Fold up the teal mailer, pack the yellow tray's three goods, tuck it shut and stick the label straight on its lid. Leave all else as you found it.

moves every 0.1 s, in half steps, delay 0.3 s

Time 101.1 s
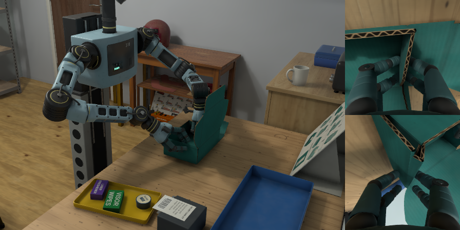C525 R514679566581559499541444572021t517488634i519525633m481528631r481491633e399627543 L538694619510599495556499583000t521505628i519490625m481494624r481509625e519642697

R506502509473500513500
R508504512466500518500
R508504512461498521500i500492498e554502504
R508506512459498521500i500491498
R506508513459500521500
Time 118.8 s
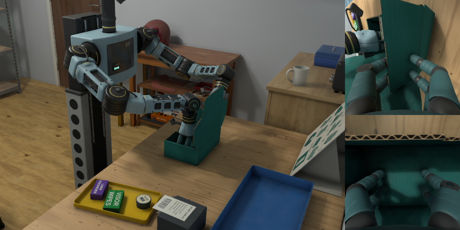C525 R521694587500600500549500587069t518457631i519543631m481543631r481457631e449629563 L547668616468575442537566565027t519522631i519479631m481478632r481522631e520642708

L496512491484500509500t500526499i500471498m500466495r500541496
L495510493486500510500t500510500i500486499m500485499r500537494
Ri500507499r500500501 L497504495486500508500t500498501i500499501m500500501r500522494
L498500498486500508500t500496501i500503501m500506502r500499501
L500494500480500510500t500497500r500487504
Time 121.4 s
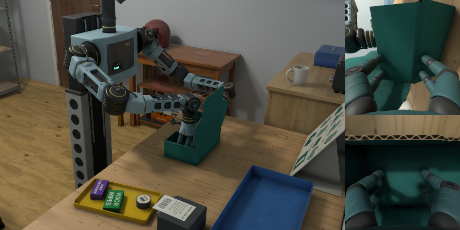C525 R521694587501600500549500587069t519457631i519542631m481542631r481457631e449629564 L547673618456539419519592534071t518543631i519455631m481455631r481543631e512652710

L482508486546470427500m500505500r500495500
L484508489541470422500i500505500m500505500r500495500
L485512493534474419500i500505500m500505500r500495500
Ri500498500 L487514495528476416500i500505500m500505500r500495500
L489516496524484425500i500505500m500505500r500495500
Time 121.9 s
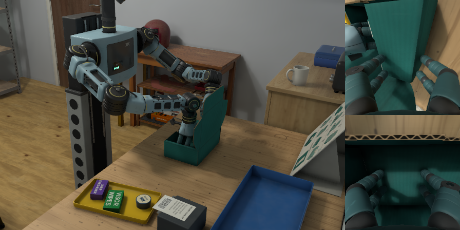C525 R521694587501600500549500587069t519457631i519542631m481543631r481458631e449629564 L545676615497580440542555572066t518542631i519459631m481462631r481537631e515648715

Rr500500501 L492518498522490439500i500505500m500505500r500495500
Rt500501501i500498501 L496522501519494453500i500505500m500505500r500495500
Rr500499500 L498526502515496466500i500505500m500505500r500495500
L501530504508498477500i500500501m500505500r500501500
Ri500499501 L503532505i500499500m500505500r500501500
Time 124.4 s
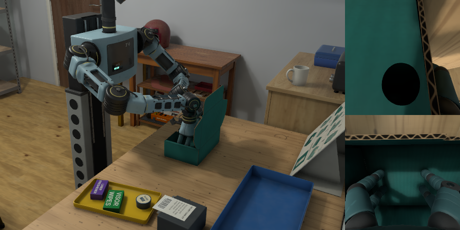C525 R521694587500600499549501587069t519458631i519543631m481543631r481458631e449629564 L544688617563570465548500587021t518518628i519480630m481490629r481517629e512652712

Rr500497500 Li500510498r500494499
Rm500501500 Li500510498m500513494r500494499
Ri500501501
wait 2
Rt500497500i500502500 L506514503
L507524503
L507526503
L507524503
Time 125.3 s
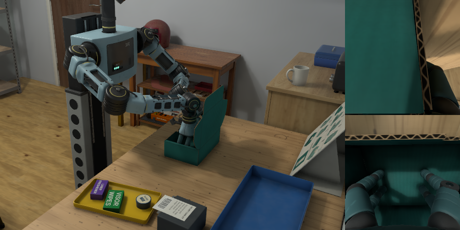C525 R521694587500600500549500587069t518457631i519542631m481543631r481457631e449629564 L544687617563570465549500587021t518516631i519478632m481489630r481516631e512652712

hold
Rt500496500
hold
Lr500495500
Li500506500
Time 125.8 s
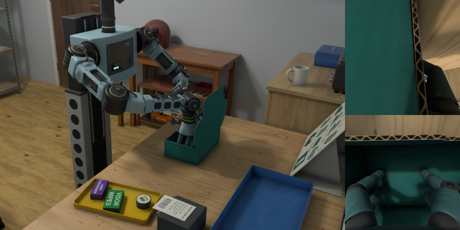C525 R521694587501600500549500587069t518458631i519543631m481543631r481457631e449629564 L544688617563570465549499587015t518514631i519483631m481489629r481514630e512652712

Rr500497500
Rt501496500i500502501 Lr500494500
hold
hold
Rt500497500 L508522502
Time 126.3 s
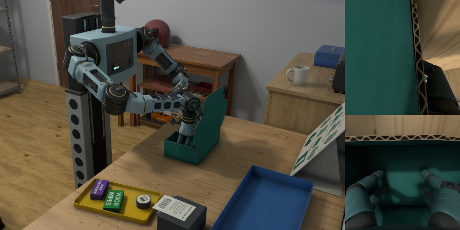C525 R521694587501600500549500587069t518457631i519543631m481543631r481457631e449629564 L544689617563570466548499588013t518514631i519484632m481490629r481514631e512652712

Ri500502500 L508526502
Rt500498500
Rr500496500
Rt500499500
Rm500499500 L508524502
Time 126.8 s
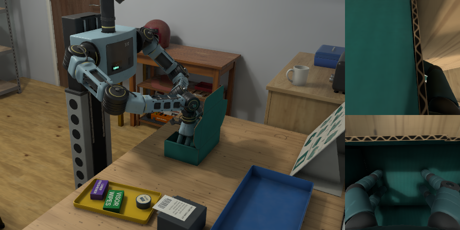C525 R521694587501600500549500587072t519455631i519543631m481544631r481457631e449629564 L544689617563570466548499588012t518514631i519485632m481490629r481513631e512652712

Rt500500501 Li500504500
Li500505500
Lr500494500
Rt500501500i500498500m500498500r500501500
Rt500505500i500491500m500491500r500510500 Li500505500
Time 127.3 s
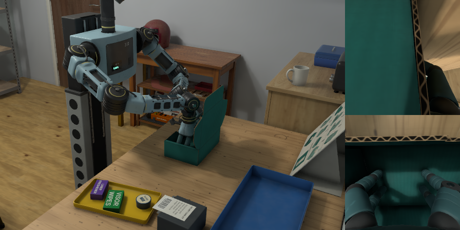C525 R521694587501600500549500587072t519455631i519544631m481544631r481456631e449629564 L544689617563570467548499588010t518514631i519487632m481491629r481513631e512652712

Rt500510499i500484499m500484499r500517499 Lt500499500i500503500m500507497r500496500
Rt500512500i500481499m500481499r500519499 L508526500i500501500m500502500r500499500
Rt500509500i500488500m500488500r500513500 L506526499t500502500i500497499m500498500r500502499
Rt500503500i500497500m500498500r500504500 Lt500504500i500495499m500496500r500504499
Rt500500501i500503501m500505501r500497501
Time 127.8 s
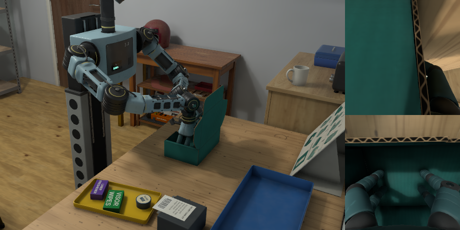C525 R520694587501600500549500587063t519459631i519539631m481538631r481461631e449629564 L544689617563570467548499588009t518514631i519489633m481491629r481513632e512652712

Rt500497501i500505501m500507501r500494501
Ri500507501m500508501r500493501 Li500499500m500500499
Rt500496500m500508500r500493500 Lt500499500m500501500
Rt500496500i500508500m500508500r500492500
Rm500507500
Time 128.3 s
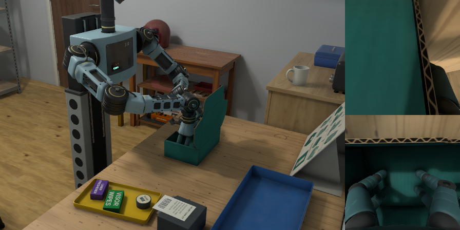C525 R520694587501600500549500587054t519463631i519533631m481532631r481467631e449629564 L544690617561572467548499588018t517518631i519484632m481488629r481518631e512652711

Rt500495500 L510518502
Ri500506501m500504501 Lt501498500i500503499m500497502r500498500
Rr500495501 Lt501495500m500500502r500494500
Ri500505501 L508522500t501500500m500501502
Rm500504500 Lm500503501r500500499
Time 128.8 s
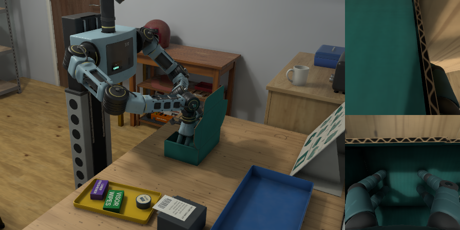C525 R520694587500600500549500587059t519462631i519537630m481537631r481463631e449629564 L544690617561572467548499588017t517517631i519484632m481488629r481518631e512652711

Lm500504500
Rm500504500 Lm500505500r500500499
Rr500495500 Lt500496499i500506498m500503499r500494499
Lt500493498i500510496m500507497r500488497
Lt500492497i500512495m500509495r500487496
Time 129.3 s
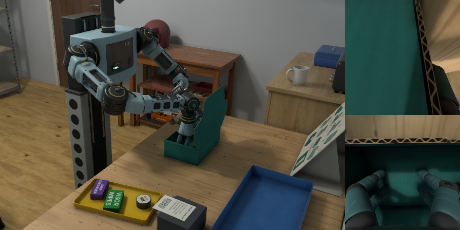C525 R520694587501600500549500587062t519459631i519537631m481540631r481463631e449629564 L544690617561572467548499588017t518518631i519485632m481489631r481518631e512652711

Lt500497501i500502500
Lt500495499i500501500m500505498r500493498
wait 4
Lm500504499r500495499
hold
hold
hold
L508514502
L507510503
L509514504
L510520502
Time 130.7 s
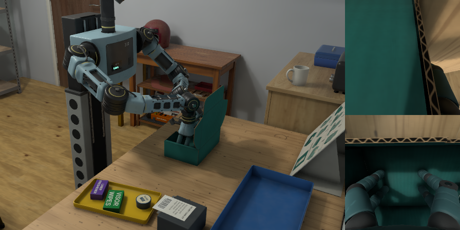C525 R520694587501600500549500587062t519459631i519537631m481541631r481462631e449629564 L544690617561572468548499588015t518516632i519485632m481489631r481517632e512652711

L510522502
hold
L510522502
hold
hold
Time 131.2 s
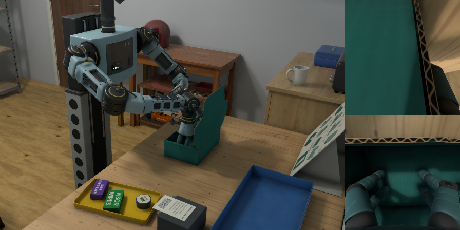C525 R520694587501600500549500587062t519459631i519537631m481542631r481462631e449629564 L544690617561572468548499588015t518516631i519485632m481489631r481516632e512652711

L506506501
L504492499e504496509
L504490499
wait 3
Li500501500
L498496500
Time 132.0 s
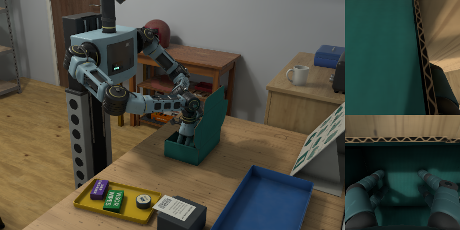C525 R521694587500600500549500587062t519459631i519537631m481541631r481461630e449629563 L544690617562572467548499588014t519515631i519485632m481489632r481516632e512652711

hold
hold
hold
hold
Lt500498499i500501500m500503499r500497499
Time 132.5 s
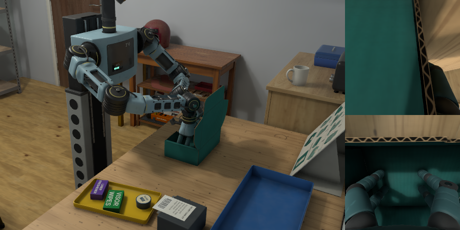C525 R521694587500600500549500587062t519459631i519537631m481541631r481461630e449629563 L544689617562571466548499588014t519515631i519485632m481489632r481516632e512652712

Lt500499500i500501500m500501500r500499500
Lt500502500i500498500m500498500r500502500
Lt500504500i500496500m500496500r500504500
Lt500508499i500492499m500488499r500508499
Lt500508499i500491498m500488499r500508499
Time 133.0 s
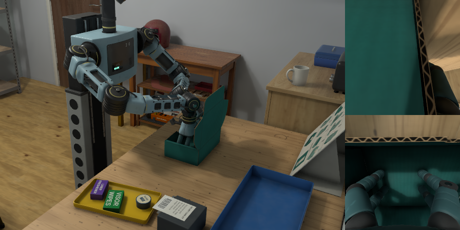C525 R521694587501600500549500587062t519459631i519537631m481541631r481461630e449629563 L544689617562570466548500588015t519516632i519485632m481489632r481517632e512652712

Lt500505499i500492498r500505499
Lt500501500m500496500
L500502498502500502500i500498499
L502504498506500509500r500499500
L505504497512500521500i500501500
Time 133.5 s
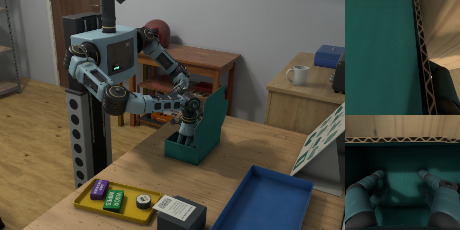C525 R521694587501600500549500587062t519459631i519537631m481541631r481461630e449629564 L544689617563570465549500587035t519525631i519473631m481476631r481525631e512652712

L509506496518500534500i500502500
L509506496523500541500i500503500
L509506494524500543500
L507504495519500538500i500503500
L503502496512500525500
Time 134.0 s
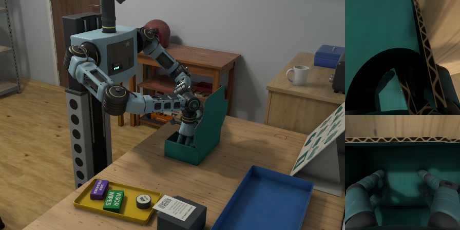C525 R521694587501600500549500587062t519459631i519537631m481541631r481461630e449629564 L545690617553580471549500587035t519524631i519473630m481476631r481524631e513651710

L500500498i500502501
Li500502501
hold
hold
Li500502500
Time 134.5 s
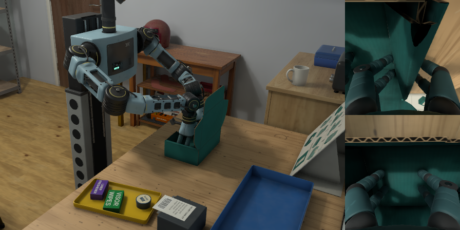C525 R521694587501600500549500587062t519459631i519537631m481541631r481461630e449629563 L545690616536591480549500587033t519524631i519475631m481476631r481524631e515648703

hold
L502502502
hold
hold
L500502500
hold
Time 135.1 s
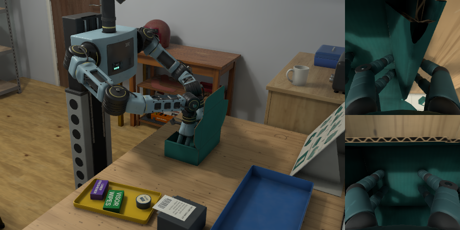C525 R521694587501600500549500587062t519459631i519537631m481541631r481461630e449629564 L546690616536591480549500587032t519524631i519476631m481476631r481524631e516648702

Li500501499
hold
Lt500488500i500499500m500506501r500494501
Lt500487499i500506500m500512497r500489498
Lt500486498i500507500m500512496r500489497
Lt500486497m500512496r500488496
Lt499485496i500504500m500512495r500490497
Lt499485495m500512495r500490497
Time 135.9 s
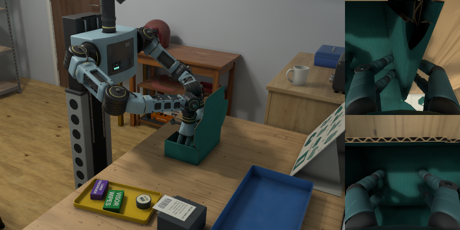C525 R521694587501600500549500587062t519459631i519537631m481541631r481461630e449629564 L546691617536591480549500587023t519516631i519476631m481480631r481519631e516648703

Lt499483493m500512495r500490496
Lt500482492m500512495r500490496
Lr500490496
hold
hold
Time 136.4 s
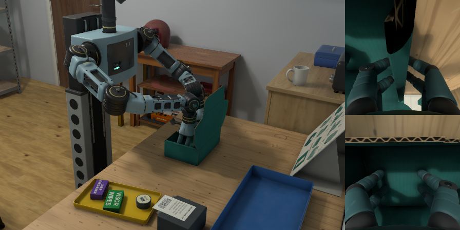C525 R521694587501600500549500587062t519458631i519536631m481540631r481460630e448629563 L546691617536591481549499587009t518508630i519483631m481487629r481509628e516648703

Lt500501500m500494500r500506500
Lm500495499r500505499
Lm500495499r500505499
Lt500497499m500494499r500505499
Lm500495500r500507501
Li500500499m500497501r500505501
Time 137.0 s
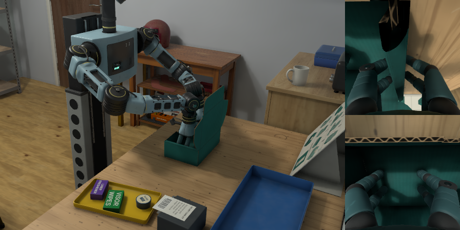C525 R521694587501600500549500587062t519457631i519535631m481539631r481459630e448629563 L546691617536591481549499587010t518509631i519483631m481483629r481511628e516648703

hold
hold
hold
hold
Lt500487494i500510498m500505502r500493500
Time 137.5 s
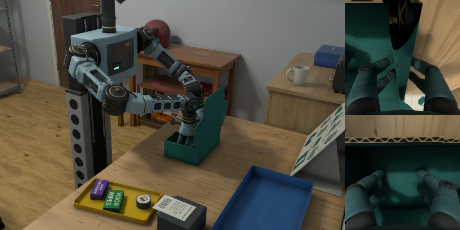C525 R521694587501600500549500587062t519457631i519535631m481540631r481460630e448629563 L546691617536591480549499587013t518510632i519481631m481478629r481517628e516648703

Lt500486493i500511497m500512496
Lm500512496r500493500
L497498495500500502500i500506498m500512496r500492499
Li500504498m500512495r500492498
Lt500489495r500492498
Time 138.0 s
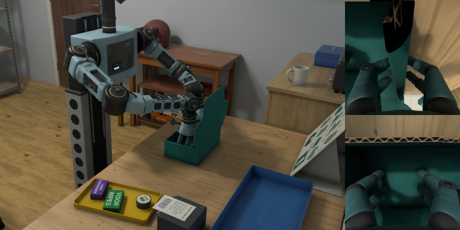C525 R521694587501600500549500587062t519457631i519535631m481539631r481460630e448629563 L546691617536591481549499587006t518508630i519486630m481484629r481512628e516648703

Lr500491497
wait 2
L494500499490500480500
L492502500479500461500
L489508504470500445500
L491512504468500445500
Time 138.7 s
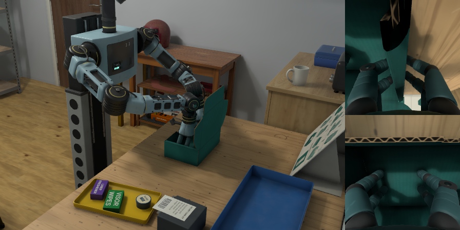C525 R521694587501600500549500587062t519457631i519535631m481539631r481459630e448629563 L546691617536591481549499587005t518507630i519486630m481487628r481508629e516648703

L491512502475502459500
L494512499t500492497i500506499m500514493
Lt500491497i500505499m500513494
hold
hold
